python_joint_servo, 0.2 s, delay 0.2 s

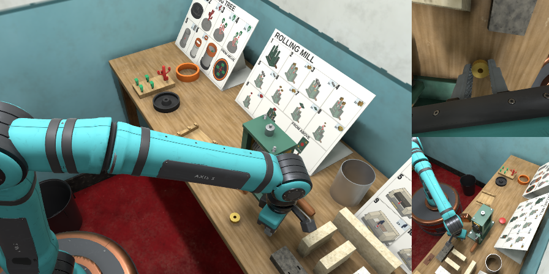R joints 34 8 104 0 67 -135, 607 -363 30, 0 0 -100, -98 -20 0, 26. Camera 226 -553 800, 43 53 -73, 77 -64 0
arm.servo_j([0.587, 0.139, 1.820, 0.002, 1.176, -2.361])
arm.gripper.move(0.026)

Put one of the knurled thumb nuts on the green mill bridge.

arm.servo_j([0.574, 0.112, 1.727, 0.002, 1.297, -2.405])
arm.gripper.move(0.000)
